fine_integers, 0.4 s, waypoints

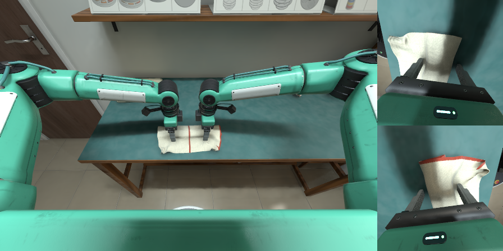R 511 -74 797, 0 0 -100, -100 -2 0, 86. L 507 68 797, 1 -1 -100, 100 3 1, 86. Base. Head 0 50. Camera 132 0 1285, 64 0 -77, 0 -100 0
51094,-7383,79722,-22467,21952,-45,8582,50697,6804,79705,21759,22475,-26,8634,0,0,0,-16,8739

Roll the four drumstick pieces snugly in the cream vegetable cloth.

51176,-7385,79663,-22471,21946,-52,7783,50820,6802,79714,21774,22475,-35,7834,-8,0,0,-16,8713
